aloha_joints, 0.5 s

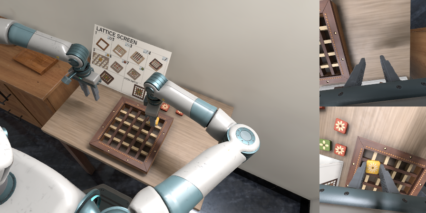R joints 81 34 -87 114 -98 92 -20, 539 -125 88, 0 0 -100, -99 -16 0, 39. L joints 101 42 -111 119 -90 75 75, 521 199 99, 0 0 -100, 0 100 0, 45. Torso joints 702. Base. Camera 98 -303 940, 51 18 -84, 41 -91 5
[1.758, 0.737, -1.931, 2.082, -1.565, 1.301, 1.315, 0.35, 1.421, 0.585, -1.511, 1.981, -1.702, 1.602, -0.345, 0.30, 0.702, 0.000, 0.000, 0.000]

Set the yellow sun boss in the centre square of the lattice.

[1.757, 0.737, -1.931, 2.082, -1.566, 1.300, 1.316, 0.35, 1.366, 0.436, -1.548, 2.101, -1.764, 1.605, 0.096, 0.00, 0.703, 0.000, 0.000, 0.000]
